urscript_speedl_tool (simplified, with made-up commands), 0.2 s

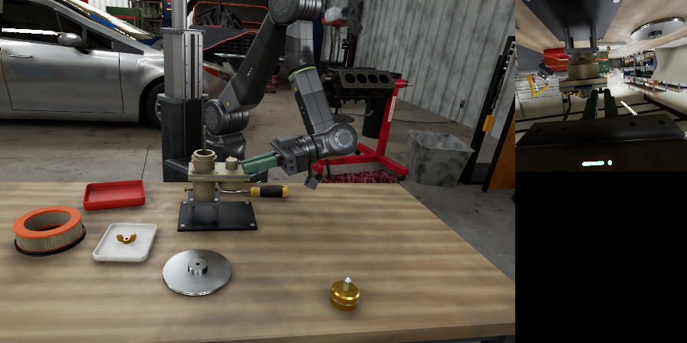R -1 295 731, -93 23 -29, 30 1 -95, 10. Base. Camera 439, 3 39 92, 100 -7 0

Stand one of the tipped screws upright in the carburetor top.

speedl(in_tool([0.002, -0.001, 0.000, 0.00, 0.00, 0.00]), a=5)
rq_move(198)
set_base([0.000, 0.000, 0.00])
